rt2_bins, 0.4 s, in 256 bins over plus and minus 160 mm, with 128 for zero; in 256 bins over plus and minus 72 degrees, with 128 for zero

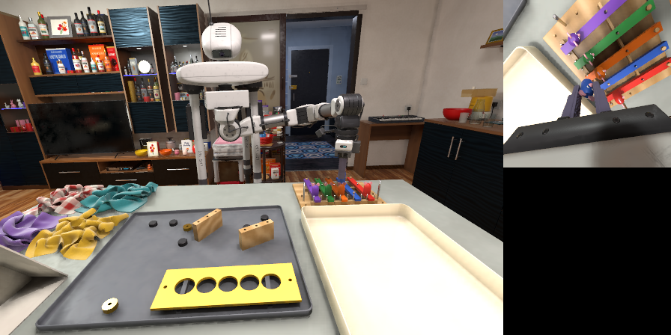R 697 305 131, 0 -1 -100, -77 64 0, 23. Base. Camera 1324 -146 411, -92 21 -33, 23 97 -4

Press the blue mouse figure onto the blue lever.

0 119 173 108 128 128 99 253 128 128 128
